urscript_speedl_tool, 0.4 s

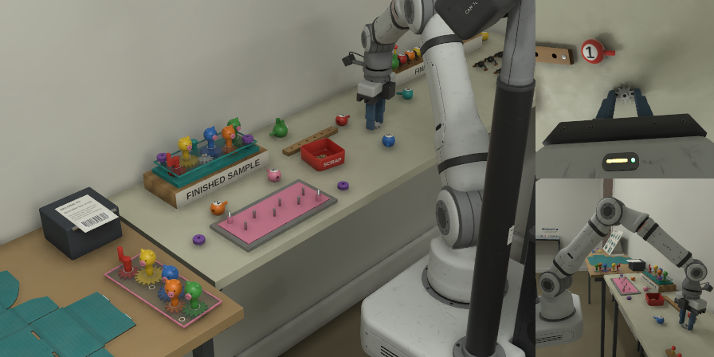R 247 928 1802, 0 100 1, 60 -1 80, 33. Camera 945, -1 52 86, 100 3 0

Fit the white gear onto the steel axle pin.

speedl(in_tool([-0.003, -0.070, -0.122, 0.00, 0.00, 0.12]), a=5)
rq_move(187)
